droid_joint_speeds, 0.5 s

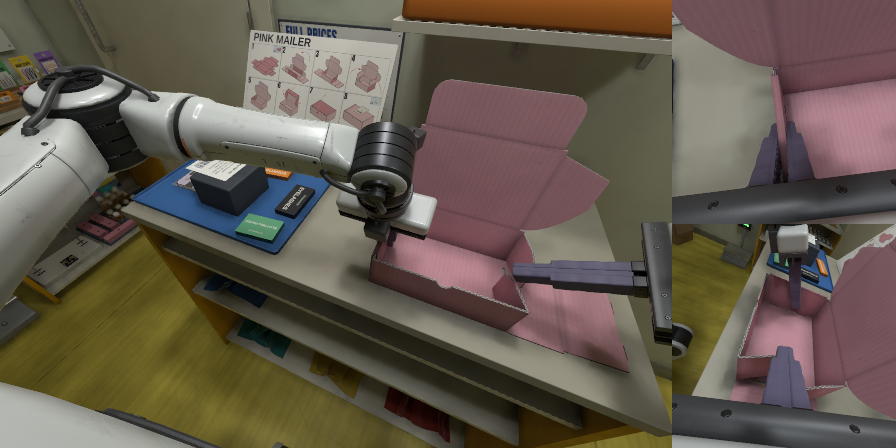R joints 18 49 -3 116 -83 79 -57, 443 -177 888, 26 79 -56, 96 -13 26, 0. L joints 94 22 -95 107 -113 80 -100, 506 27 835, 44 -6 -90, -14 -99 0, 9. Torso joints 246. Base. Head 16 45. Camera 148 23 1217, 68 20 -71, 28 -96 0

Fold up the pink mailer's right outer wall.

[-0.48, 0.21, 0.71, -0.15, 0.22, 0.20, -0.51, 1.00, -0.04, 0.10, 0.03, 0.04, 0.00, -0.10, -0.01, 1.00, 0.000, 0.000, 0.000, 0.000, 0.00, 0.00]
